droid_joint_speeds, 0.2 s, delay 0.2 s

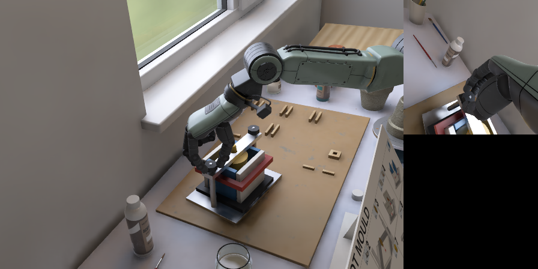R joints -30 23 77 -3 -64 5, 647 346 907, 0 1 -100, 90 43 0, 20, tips 17 34 148, 31 71 150, 9 76 150, -14 50 69. Torso joints 753. Camera 320 1020 1478, 38 -75 -55, -91 -41 -7

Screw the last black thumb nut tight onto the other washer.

[-0.24, 0.14, -0.23, -0.77, -0.36, 1.43, 0.96, 0.011, 0.004, 0.003, 0.000, 0.000, 0.000, 0.000, 0.000, 0.000, 0.000, 0.000, 0.000, 0.000]
